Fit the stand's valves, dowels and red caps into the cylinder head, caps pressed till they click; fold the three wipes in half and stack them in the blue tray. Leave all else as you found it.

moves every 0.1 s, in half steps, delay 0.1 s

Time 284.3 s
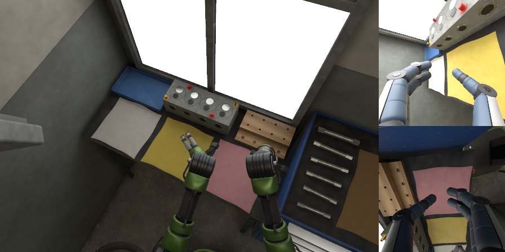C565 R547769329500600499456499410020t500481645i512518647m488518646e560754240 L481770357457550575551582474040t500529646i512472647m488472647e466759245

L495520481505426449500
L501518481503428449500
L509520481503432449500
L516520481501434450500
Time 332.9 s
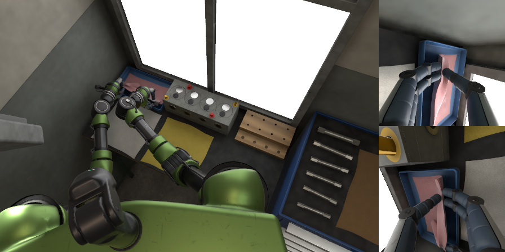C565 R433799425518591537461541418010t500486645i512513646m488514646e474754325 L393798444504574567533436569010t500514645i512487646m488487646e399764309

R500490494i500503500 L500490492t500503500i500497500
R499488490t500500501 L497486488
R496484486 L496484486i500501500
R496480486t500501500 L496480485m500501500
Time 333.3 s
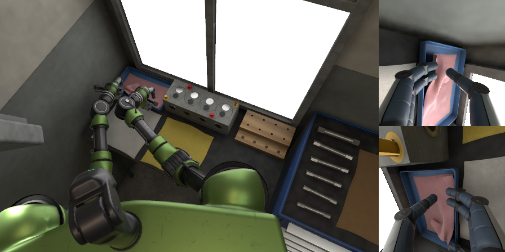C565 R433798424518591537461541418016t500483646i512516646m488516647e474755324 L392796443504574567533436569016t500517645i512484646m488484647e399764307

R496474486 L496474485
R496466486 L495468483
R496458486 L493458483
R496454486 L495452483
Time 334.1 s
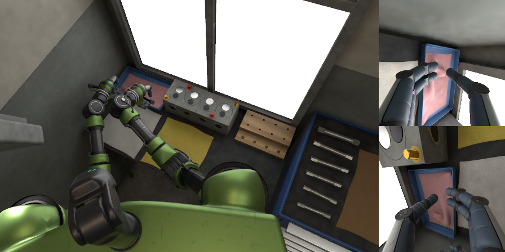C565 R431788421518591537461541418015t500484646i512516646m488516647e473755323 L390787439504574567533436569015t500517645i512485646m488485647e398766304

hold
hold
hold
R504496499
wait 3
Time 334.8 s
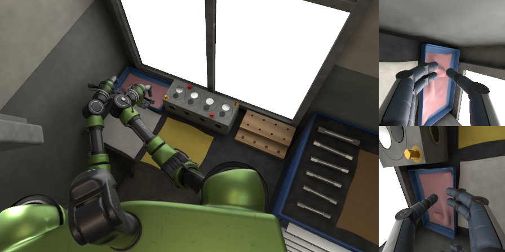C565 R431788421518591537461541418015t500484646i512516646m488516647e473755323 L390787439504574567533436569015t500517645i512485646m488485647e398766304

R508490485499500502500 L504496501499500502500
R515478471497500503500 L506496507499500504500
R524462450491500505500 L509494512498500507500
R531452438487500506500 L510494516498502509500
R538450427486500508500 L511494518496502509500
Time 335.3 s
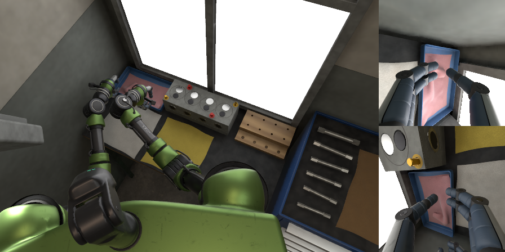C565 R434784416516592534460538417015t500484646i512516646m488516647e476759320 L391787440502575566535437570015t500517645i512485646m488485647e399765306

R542452426484500509500 L512496520496502509500
R545460428483500507500 L513498519496502509500
R549470429485502506500 L513498519496502509500
R555482429487502506500 L513502519497502511500
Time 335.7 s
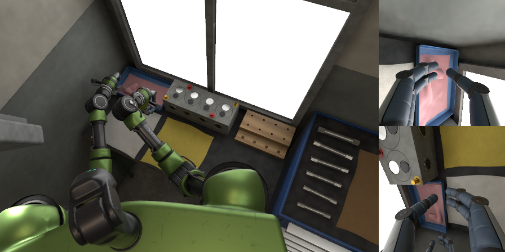C565 R440777403512596526459529414015t500484646i512516646m488516647e481763315 L393786444499576565539441570015t500517645i512485646m488485647e399763310

R562492430487502506500 L514500521495502512500
R566496430487500506500 L514502521495502512500
R569498432486500504500 L514504523495502512500
R571498431488500503500 L514506523495502512500
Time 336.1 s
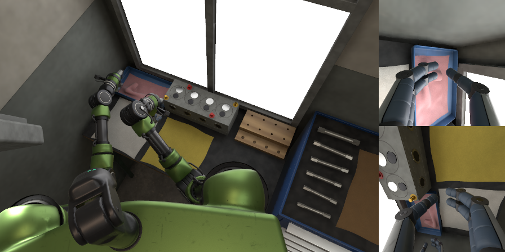C565 R450775391508598519457521412015t500484646i512516646m488516647e489769308 L395787448495578563544446572015t500517645i512485646m488485647e400760315

R571500431488500503500 L514506523495502514500
R571500433489500505500 L512504522495502514500
R571500433489500505500 L512506522495502512500
R572500435489500505500 L512508522497502511500
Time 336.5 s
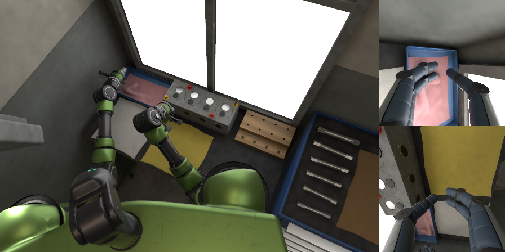C565 R462775379505599513457514411015t500484646i512516646m488516647e498773301 L397789452489579560549451573015t500517645i512485646m488485647e402756320

R572504437488500503500 L514510521495502512500
R575510440488500503500 L512510520495502512500
R574516445488500503500 L511510518494504510500
R569520450489500505500 L510510516496504509500
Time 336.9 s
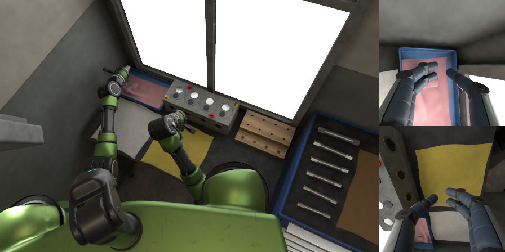C565 R474776368502600507457507410015t500484646i512516646m488516647e506776292 L399791456484580558553457573015t500517645i512485646m488485647e403752324

R562518454490502503500 L510510514496504507500
R548516464492500502500 L507508511498502507500
R534510474 L504506507497500505500
R521506484498500501500
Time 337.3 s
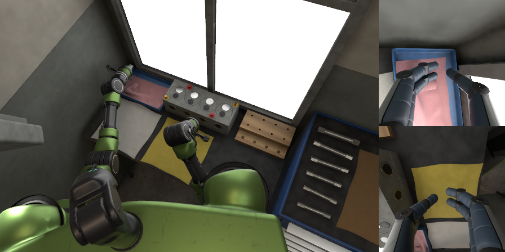C565 R485780361500600501457501410015t500484646i512516646m488516647e512777285 L400793458482580557556461573015t500517645i512485646m488485647e404749327

hold
hold
L499498498
hold
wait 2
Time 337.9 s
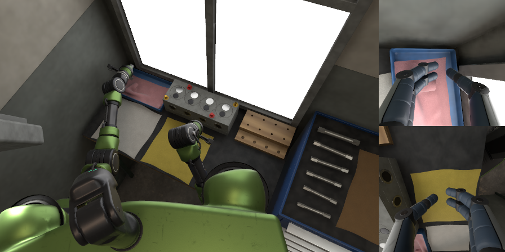C565 R486780359500600501457501410015t500484646i512516646m488516647e513777284 L400793459481581556556462574015t500517645i512485646m488485647e404749328

hold
R499500498
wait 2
R499504498 L499502498
R499518498e497518505 L499516498e499514502
R499536498e497536505 L499532498e499534502
R500548500e497552505 L501548498e499550502
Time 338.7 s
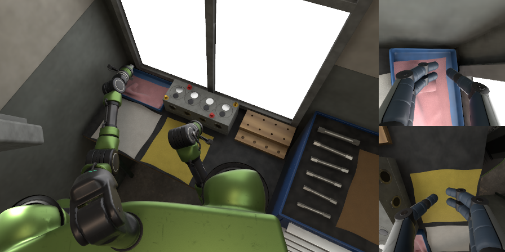C565 R486783359500600501457501410015t500484646i512516646m488516647e513779283 L400796459481581556556462574015t500517645i512485646m488485647e404751328

R500548500e496552507 L499548498e499550502
R500536500e497540505 L499536498e499538502
hold
hold
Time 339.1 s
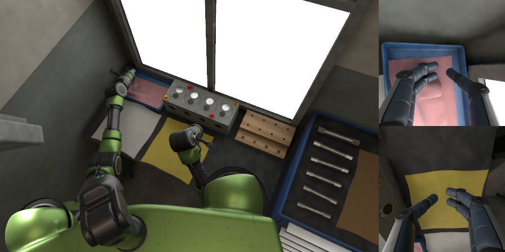C565 R486790360500600501457501410015t500484646i512516646m488516647e512787284 L400803459481581556556462574015t500517645i512485646m488485647e404759328

R501500496
L501500498
L501500498
hold
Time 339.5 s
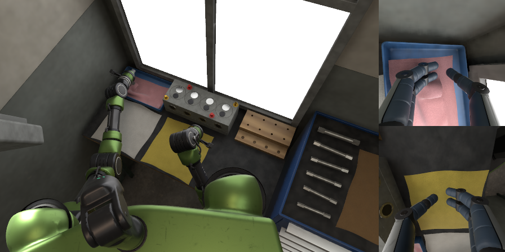C565 R486790359500600501457501410015t500484646i512516646m488516647e513787284 L400803459481581556556462574015t500517645i512485646m488485647e404759328

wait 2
L501500498
hold
L501502498
L499502498
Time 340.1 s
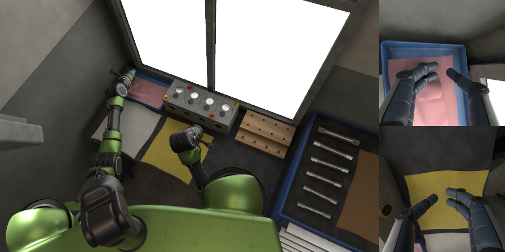C565 R486790359500600501457501410015t500484646i512516646m488516647e513787284 L400803459481581556556462574015t500517645i512485646m488485647e404759328

hold
L499502498
L499502498
L501504498
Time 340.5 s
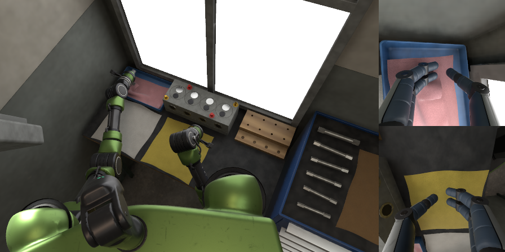C565 R486790359500600501457501410015t500484646i512516646m488516647e513787284 L400804459481581556556462574015t500517645i512485646m488485647e404759328

hold
L501502498
L499502498
L499502498
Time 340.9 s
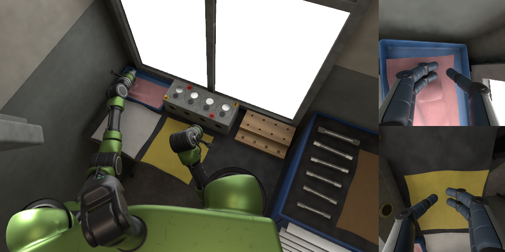C565 R486790359500600501457501410015t500484646i512516646m488516647e513787284 L400805459481581556556462574015t500517645i512485646m488485647e404759328

L499502498
hold
L501502498
L501502498m500499500
hold
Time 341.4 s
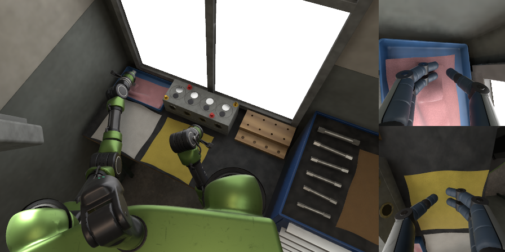C565 R486790359500600501457501410015t500484646i512516646m488516647e513787284 L400806459481581556556462574015t500517645i512485646m488486646e404758328

hold
Lm500498501
Lm500497501
L499498498
hold
Lm500496501
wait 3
L498498501
L497498503m500496502
L496498507
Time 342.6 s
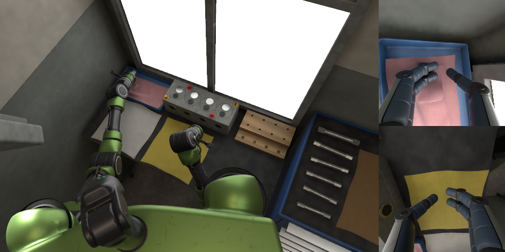C565 R486790359500600501457501410015t500484646i512516646m488516647e513787284 L400806459481581556556462574015t500517645i512485646m488485646e404758329

L496500507m500496502
L496500507
L496500507
L496500507
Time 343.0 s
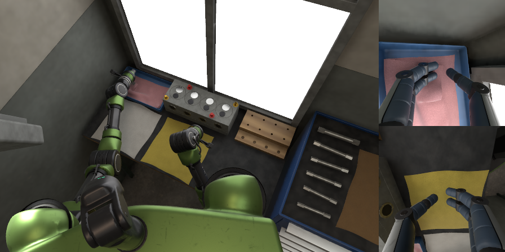C565 R486790359500600501457501410015t500484646i512516646m488516647e513787284 L399805461481581556556462574016t500517645i512485646m488484647e403756331

L496500507
L497500505
hold
hold
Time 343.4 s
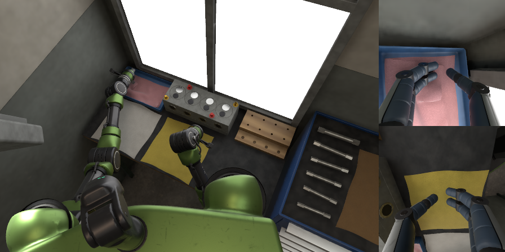C565 R486790359500600501457501410015t500484646i512516646m488516647e513787284 L399805462481581556556462574016t500517645i512485646m488484647e403754332

hold
L501498498
L501496498
L500494500m500497501
L499496502
L497496505m500497500
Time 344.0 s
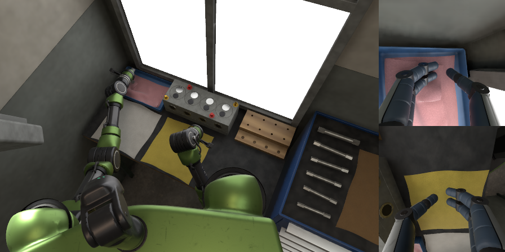C565 R486790359500600501457501410015t500484646i512516646m488516647e513787284 L399805463481581556556462574016t500517645i512485646m488484647e403754333

L497496505m500498500
L497496505
L497498503
L497498503m500501500
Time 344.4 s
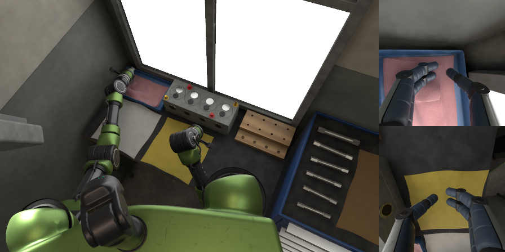C565 R486790359500600501457501410015t500484646i512516646m488516647e513787284 L398805464481581556556462574017t500517645i512485646m488482647e403752334

L497498503
L497498505
L497496505m500501500
hold
